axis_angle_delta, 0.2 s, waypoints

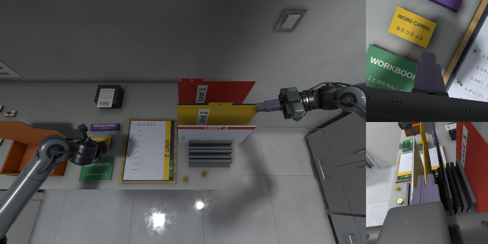R 515 -268 312, -1 95 -31, 100 0 -2, 1. L 430 353 105, 35 16 -92, 26 -96 -7, 0. Base. Head 0 66. Camera 220 0 844, 41 0 -91, 0 -100 0

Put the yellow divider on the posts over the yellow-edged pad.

right position: -0.1 4.3 8.5; rotation: 1.00 -0.01 -0.09 9.8; gripper: 0.0
left position: 0.0 0.0 0.0; rotation: 0.86 -0.44 0.26 0.4; gripper: 0.0
base: 0.0 0.0 0.0
